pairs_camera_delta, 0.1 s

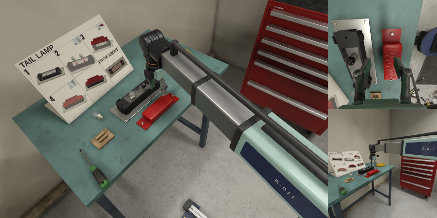R -25 -85 901, 7 62 78, 75 49 -45, 56. Base. Camera 733, -7 -62 -78

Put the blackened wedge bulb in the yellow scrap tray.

position x=-39 y=-36 z=+4 grip=-10 | base forward=+0 left=+0 turn_left=+0.0
